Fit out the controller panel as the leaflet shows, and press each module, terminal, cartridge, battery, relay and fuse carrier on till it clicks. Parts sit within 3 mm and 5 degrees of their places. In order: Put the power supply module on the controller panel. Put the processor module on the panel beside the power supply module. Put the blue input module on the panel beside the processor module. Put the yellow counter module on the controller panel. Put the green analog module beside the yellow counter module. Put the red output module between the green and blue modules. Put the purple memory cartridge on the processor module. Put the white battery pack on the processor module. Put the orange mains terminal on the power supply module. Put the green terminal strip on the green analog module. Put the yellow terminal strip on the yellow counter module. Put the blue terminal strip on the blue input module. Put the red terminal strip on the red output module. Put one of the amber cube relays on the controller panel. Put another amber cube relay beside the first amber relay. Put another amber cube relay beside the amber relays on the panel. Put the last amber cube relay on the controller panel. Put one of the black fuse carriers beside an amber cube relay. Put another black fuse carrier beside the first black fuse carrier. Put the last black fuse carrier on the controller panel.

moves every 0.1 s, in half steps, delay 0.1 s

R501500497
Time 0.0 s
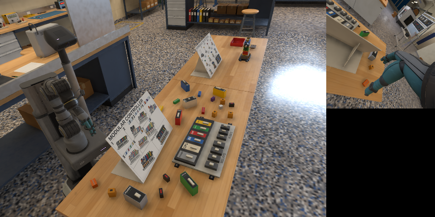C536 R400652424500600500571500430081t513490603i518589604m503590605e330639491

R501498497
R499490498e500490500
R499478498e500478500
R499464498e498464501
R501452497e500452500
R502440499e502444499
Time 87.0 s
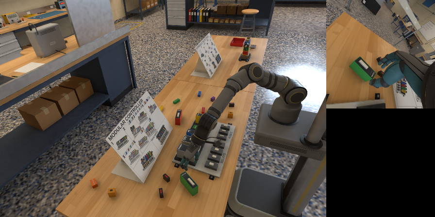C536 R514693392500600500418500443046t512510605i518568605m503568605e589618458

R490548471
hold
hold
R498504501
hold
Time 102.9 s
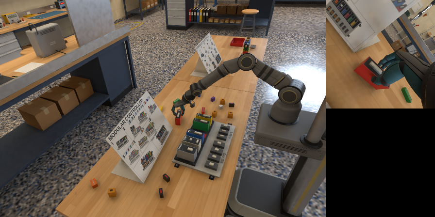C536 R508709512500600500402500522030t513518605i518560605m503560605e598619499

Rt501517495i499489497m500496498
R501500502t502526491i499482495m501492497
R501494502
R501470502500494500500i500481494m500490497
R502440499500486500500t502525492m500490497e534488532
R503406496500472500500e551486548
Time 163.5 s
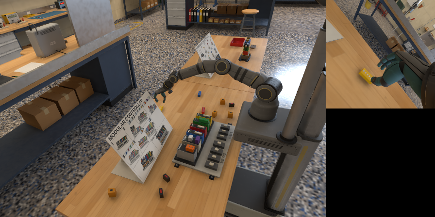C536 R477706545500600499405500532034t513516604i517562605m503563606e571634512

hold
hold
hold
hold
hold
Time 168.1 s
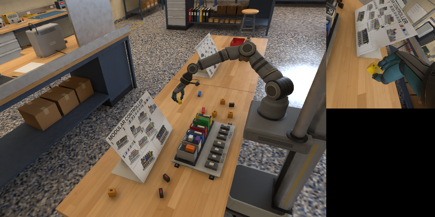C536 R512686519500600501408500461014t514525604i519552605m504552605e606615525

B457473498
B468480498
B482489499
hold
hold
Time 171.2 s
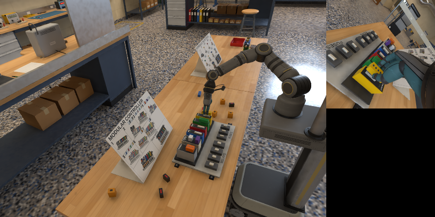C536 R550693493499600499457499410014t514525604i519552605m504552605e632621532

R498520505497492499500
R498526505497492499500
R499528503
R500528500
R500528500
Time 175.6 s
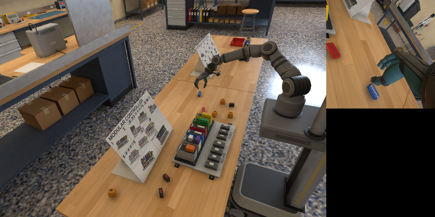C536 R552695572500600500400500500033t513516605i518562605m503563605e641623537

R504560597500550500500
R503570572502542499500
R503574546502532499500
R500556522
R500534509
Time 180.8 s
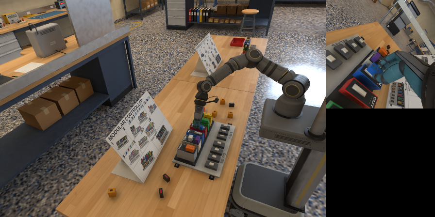C536 R532691458499600499456499410014t514525604i519552605m504552605e611621515

hold
R500502500
hold
hold
R499508503496500500500
R498518505491498500500
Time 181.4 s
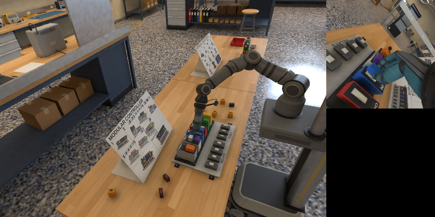C536 R532693456499600499458498409014t514525604i519552605m504552605e609623514

R498526505
R498528505
R501528502
R501528502
R501532502
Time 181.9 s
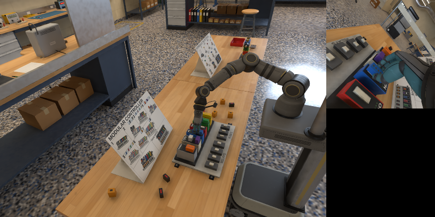C536 R532698457499600495459495409014t514525604i519552605m504551605e608628515

R500528500
R500528500
R498526501
hold
hold
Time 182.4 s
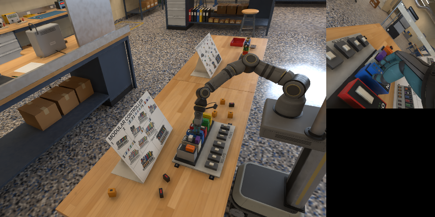C536 R532699457498600495458494409014t514524604i519551604m504551604e607629515

hold
R499508503e501510506
R499498503t501520493i499489496m500494498
R499496503t500507498i499496499m500498499
Rt500499500i500501500m500501500
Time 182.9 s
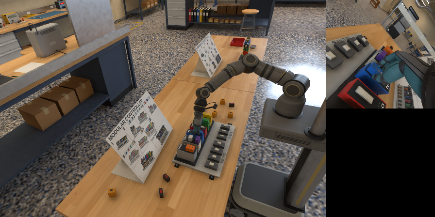C536 R532699457499600495459495409015t514523604i519551604m503551604e608629516

Rt500499500i500501500
Rt500499500i500502500m500502500
Rt500498500i500502500m500502500
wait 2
R500494500t499498500i500504500m500505500
R495472507500504500500t499496500i500507500m500508500
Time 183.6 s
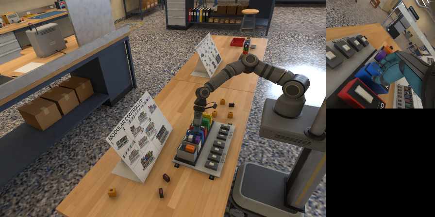C536 R531699457499600495459495409022t514520604i519555605m503555604e608629516

R483450520500510500500i499507501m500508501
R459446548500524500500
R436454577500536500500
R421470601502546499500i500501500
R416478617502550499500
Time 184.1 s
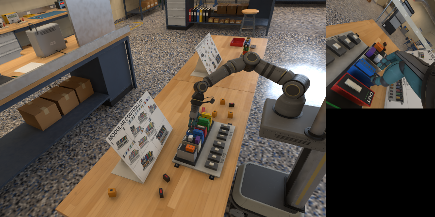C536 R523691466499600495445495417033t513516604i518562605m503562605e608626515

R421486628503552501500
R431490634503554501500
R448496641503554501500
R468498644502554499500
R496504646502552499500
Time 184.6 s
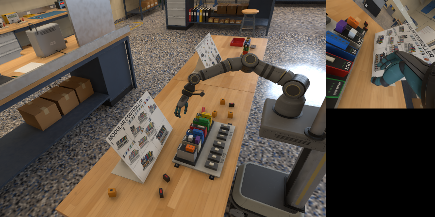C536 R511689488498600497422497438034t513516604i518562605m503562605e607628514

R524508643502552499500
R555514634502552499500
R582518622502552499500
R603522605502554499500e587426534
R618526590501552497500
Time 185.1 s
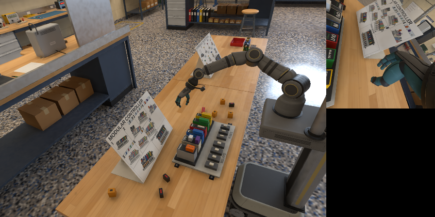C536 R517691514498600499405497468034t513516604i518562605m503562605e615622521

R627532577501552497500
R630538566501552497500
R629548555501552497500
R620556546500550496500
R593568533500540496500
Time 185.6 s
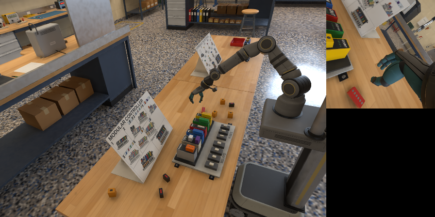C536 R543699530499600500400499506034t513516604i518562605m503562605e631605520

R560570521501530497500
R532554510501518497500
R514532506
hold
hold
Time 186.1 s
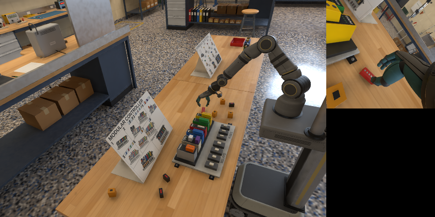C536 R551709532500600500402500520034t513516604i518562605m503562605e628604516

hold
hold
R501522497500502500500
R502544495
R502556495498504501500
R501554497t500502500i500497500m500497500
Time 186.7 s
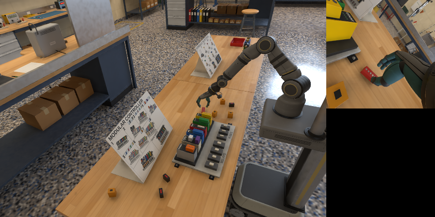C536 R551713532500600500402500520034t513516604i518562605m503562605e624606516

R500538500t500508500i500492500m500491500
R500524500t500507500i500493500m500494500
R500512500t500507499i500496499m500498499
Rt500499500i500498500m500498500
Rt500502500i500496500m500495500
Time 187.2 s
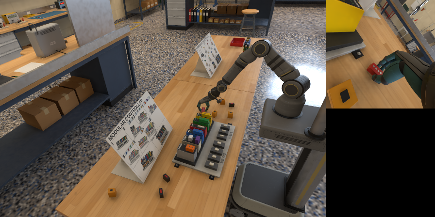C536 R551719532500600499402500521020t513523604i518555605m503556605e622609517

Rt500497500m500496500
Rt500504499i500497499m500499499
Rt501515496i499492497m500497498
Rt502525491i499487495m500494497
Rt503524491i499486494m500493497
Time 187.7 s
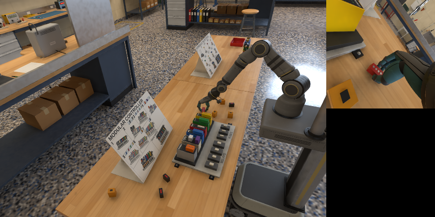C536 R551719532500600500402500521016t513524604i518552605m503553605e622609517

R500496500500498500500t503524491i499484494m500491497
R500472500501492502500
R496444497500484500500i500484494
R490418489500470500500
R482408478500460500500
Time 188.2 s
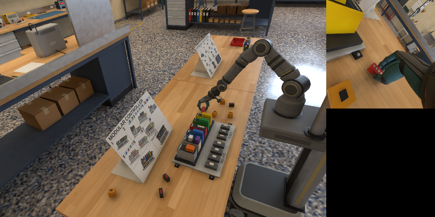C536 R551715531500600500401500517014t513526604i517552605m503552605e627607519

R470406468501454502500
R460408457501450502500
R454418445501450502500
R451428435500448500500
R450438424498450501500
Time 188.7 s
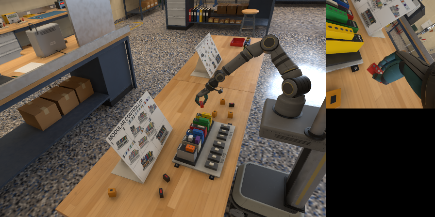C536 R545698524499600501401500486014t513525604i517552605m503552605e636609526

R451446417498450501500
R456456410498450501500
R461462406499448503500t501523491
R469470399498448501500
R474476396498450501500
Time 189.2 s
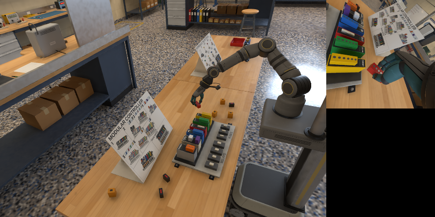C536 R536689507499600500411499454014t513525604i517552605m503552605e631614528

R484482394500450500500
R492486392501450502500
R501492392501450502500
R507498391498450501500
R515506393498450501500
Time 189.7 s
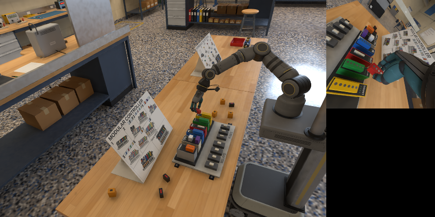C536 R534686487498600500431499427014t513525604i517552605m503552605e623618525

R520516398498450501500
R521532418498458501500e468536494
R517544442500468500500e471540497
R510540468500480500500
hold
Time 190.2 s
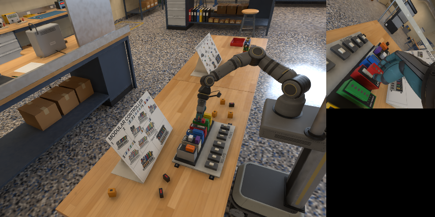C536 R537691470498600499455498411014t513525604i517552605m503552605e617625524

hold
hold
hold
hold
R502510504493502499500
R500522504487502497500
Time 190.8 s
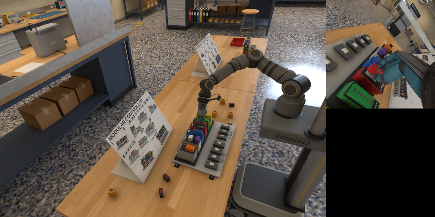C536 R538693468498600499457498410014t513525604i517552605m503552605e617626524

R501528506
R500530504
R501528502
R500528500
R500528500
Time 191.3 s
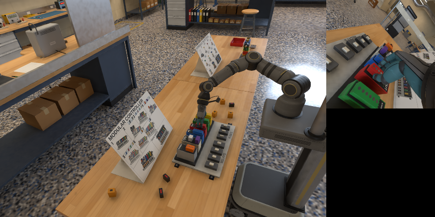C536 R538698469500600493456494410014t513525604i517552605m503552605e616631526

R500530500
R500530500
Rt503524490m501493497
hold
hold
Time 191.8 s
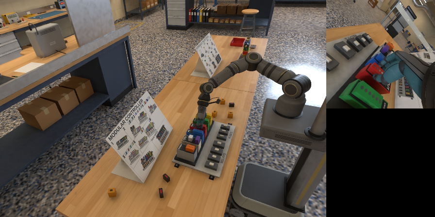C536 R538699469499600493456493410014t513525604i517551604m503552604e616631526

R500510500
R500498500t502519494i500489496m500495499
R500496500t500506499i500496499m500498500
Rt500499500i500501500m500501500
Rt500499500
Rt500499500i500502500m500502500
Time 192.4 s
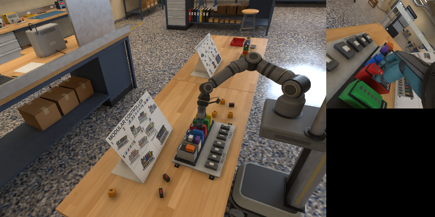C536 R538699469499600494456494410017t513523604i518552605m503553604e616631525

Rt500499500i500502500m500502500
R501496502t500498500i500502500m500502500
R504472503t500492499i500509500m500508500
R508446507500498500500t500492500i500509501m500509501
R533430526502496499500i500508501m500508501
R560430548502494499500t500498501
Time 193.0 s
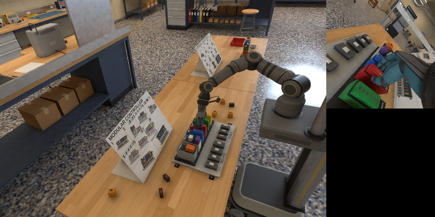C536 R538696469500600493457494410032t513516604i518561605m503560604e617629526

R586446568502492499500
R602462581502492499500
R609476586504490498500e610484547
R612486587504490498500
R613496588504490498500
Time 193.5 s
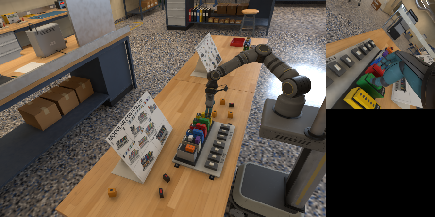C536 R555685483500600495461496408038t513514605i518564606m503564605e637622535

R613504588502490499500
R613514588502490499500
R613522588504490498500
R612532587504490498500
R606542585504490498500
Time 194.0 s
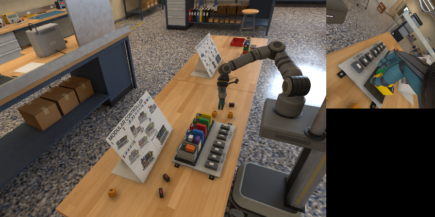C536 R576687500500600497467497406038t513514605i518564606m503564605e659622539

R596558574504490498500
R581572562
R556580543502494499500e537536506
R533578526502496499500e513538509
R514558511502496499500
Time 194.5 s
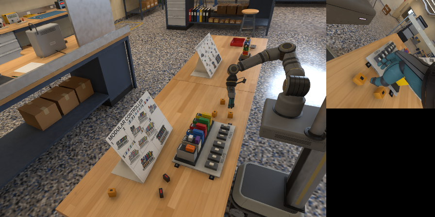C536 R592699513500600499472499404038t513514605i518564606m503564605e670628540

hold
hold
hold
hold
hold
R499524498500504500500
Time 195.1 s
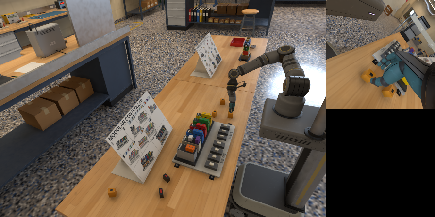C536 R593705514500600500473500404038t513514605i518564606m503564605e670630541

R498546496500506500500
R498558496500506500500
R497554499t500504500i500496500m500497500
R498538501t500507500i500494500m500492500
R500524500i500494500m500490500
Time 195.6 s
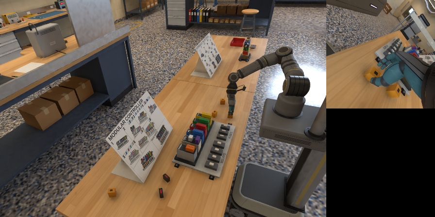C536 R593713513500600500471500404034t513516605i518562606m503563605e668633542

R500512500t500505500i500493500m500495500
Rt500505500i500494500m500496500
Rt500501500i500498500m500499500
Rt501510497i500494497m500496498
Rt502520493i499488495m501493497
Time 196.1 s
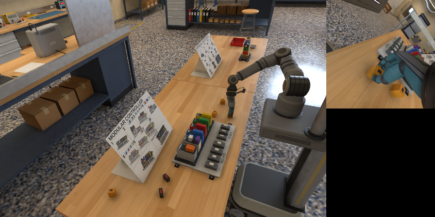C536 R593715513500600500470500404022t513521605i518555606m503555605e668634542

Rt502525491i499485494m501491497
Rt502525491i499485495
Ri500483494m500490496
R497494499
R491472496500502500500t502525490
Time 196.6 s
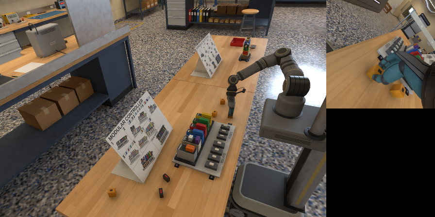C536 R593715513500600500470500404018t513523604i518554605m504554605e668634542

R480444488
R454428467501504502500
R428428442499506503500
R406440418499508503500e423476499
R397452400498508501500e404480497
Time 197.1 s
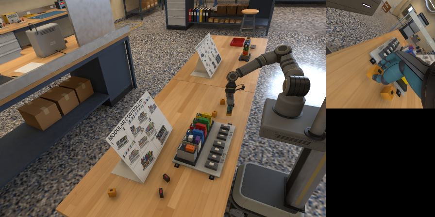C536 R588706509500600500469500405018t513523604i519553605m503554605e665629541

R400464387498508501500
R406472377499508503500
R417478369499508503500
R429484361497508504500
R444488356497508504500
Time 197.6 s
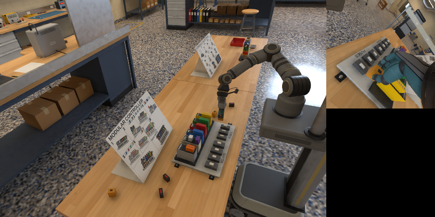C536 R569699488499600500464500407018t513523604i519553605m503554605e645625539

R456494352497508504500
R469498352499508503500
R479504358499508503500
R490518384
R495530415499506503500
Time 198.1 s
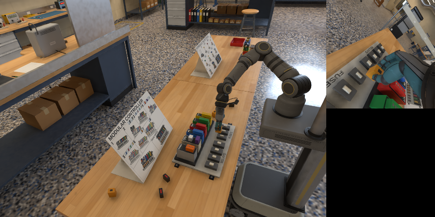C536 R561698457498600499459499409018t513523604i519553605m503554605e624615524

R500528451
hold
hold
hold
hold
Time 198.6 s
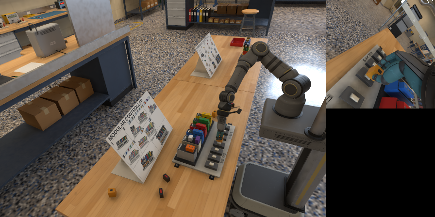C536 R561702449497600499457498410018t513523604i519553605m503554605e619614519

R501508502498502501500t503525490i498485494
R500518504496504502500
R502526504
R500528504
R501528502
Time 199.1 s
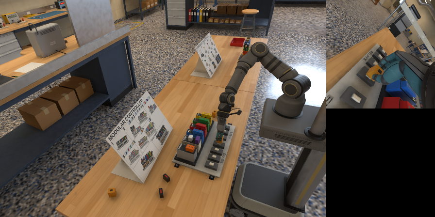C536 R561705449497600498455496411018t513523604i517554605m503554605e619615520

R500526500
R501528502
R501530502
R499528503
hold
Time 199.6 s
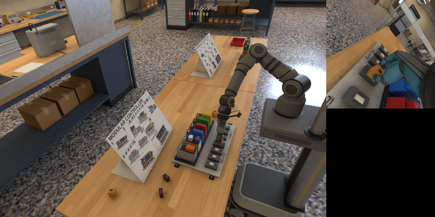C536 R560708449496600497455496411018t513523604i517554605m503554604e617617519

hold
hold
R501508502
R501500502t502519494i500488496m500494498
R501498502t500507499i500496499m500498500
Rt500499500i500501500m500501500
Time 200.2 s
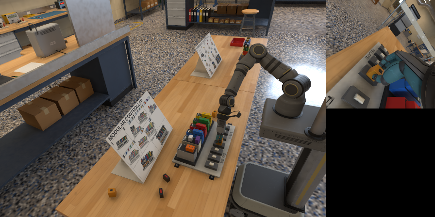C536 R560708449496600498455496411019t513523604i518554605m503555605e617616519

Rt500499500
Rt500498500i500501500m500501500
R501500502t500498500i500502500m500502500
R501494502t500497500i500503500m500503500
R501470502500502500500t500492500i500509500m500509500
R500442509t500490500i500510500m500511500e530480510
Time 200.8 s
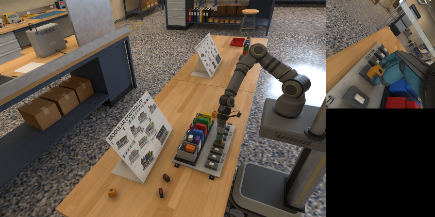C536 R561707449496600498455496411029t513518604i517560605m503560605e618616519

R503418532500506500500i500508500e553474525
R508410559501508497500
R512418593501510497500i500502500
R514432616501510497500
R517452630501510497500
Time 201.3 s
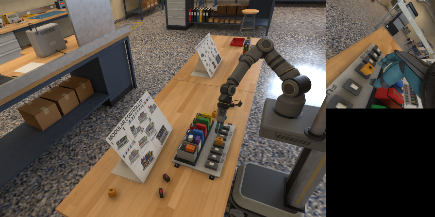C536 R562692460497600499450497413046t513510604i518568605m503568605e631612526

R517466639501512497500
R519480643501512497500
R517490644501512497500
R517500644501510497500
R517510644501512497500
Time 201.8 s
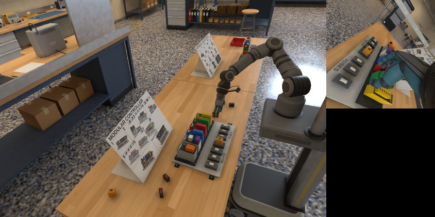C536 R564688484498600499445498417046t513510604i518568605m503568605e645615534

R517522644501512497500e557544527
R517534639501512497500
R517550626501510497500
R514564607501510497500
R510576576
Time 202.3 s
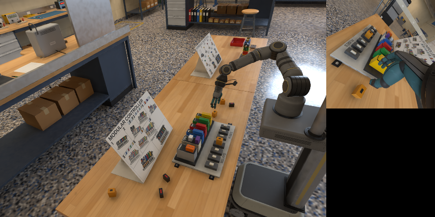C536 R567694513499600499438499421046t513510604i518568605m503568605e656625540

R506576546502506499500
R502558521
hold
hold
hold
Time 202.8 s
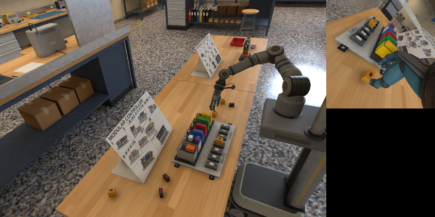C536 R568704519500600499436499423046t513510604i518568605m503568605e656630541

hold
hold
R501522497
R500542496
R500556496
R499552498t500504500i500497500m501498500
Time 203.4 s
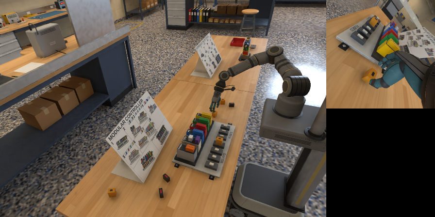C536 R568709518500600500436500423046t513510604i518568605m503568605e654632542

R500538500502500499500t500509500i500491500m501492500
R500526500t500502501i500497501m500497501
Rt500508500i500496500m500498500
Rt500500501m500498500
Rt500504500i500494500m500495500
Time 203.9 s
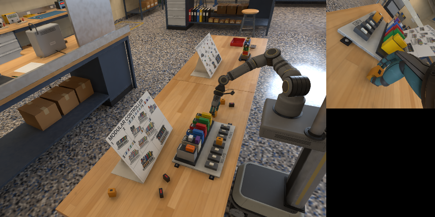C536 R568715518500600500436500423034t513517604i518562605m503564605e653634542

Rt500504500m500495500
Rt500503500i500498500m500498500
Rt501511497i500494498m500498499
Rt502521494i500488496m500495498
Rt502527491i499484495m500492497
R500494500
